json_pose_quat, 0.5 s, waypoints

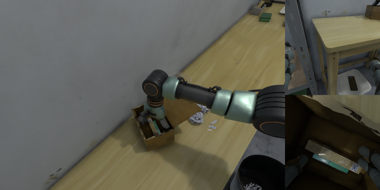R 618 -330 33, 7 12 -99, 94 -35 2, 89, tips 0 -53 146, 12 53 147, -12 53 147. L 456 322 35, 70 -66 -29, -70 -72 -5, 126, tips 0 75 145, 12 -74 147, -12 -74 147. Camera 471 -13 613, 33 -60 -73, -93 -35 -13
{"right": {"position": [0.618, -0.330, 0.033], "rotation": [0.031, -0.818, -0.571, -0.062], "gripper": 0.089, "thumb": [0.000, -0.053, 0.146], "index": [0.012, 0.053, 0.147], "middle": [-0.012, 0.053, 0.147]}, "left": {"position": [0.456, 0.322, 0.035], "rotation": [0.206, 0.739, -0.316, 0.558], "gripper": 0.126, "thumb": [0.000, 0.075, 0.145], "index": [0.012, -0.074, 0.147], "middle": [-0.012, -0.074, 0.147]}}

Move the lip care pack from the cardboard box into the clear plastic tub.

{"right": {"position": [0.619, -0.325, 0.026], "rotation": [0.026, -0.836, -0.544, -0.065], "gripper": 0.078, "thumb": [0.000, -0.049, 0.145], "index": [0.012, 0.045, 0.146], "middle": [-0.012, 0.045, 0.146]}, "left": {"rotation": [0.206, 0.739, -0.316, 0.559]}}
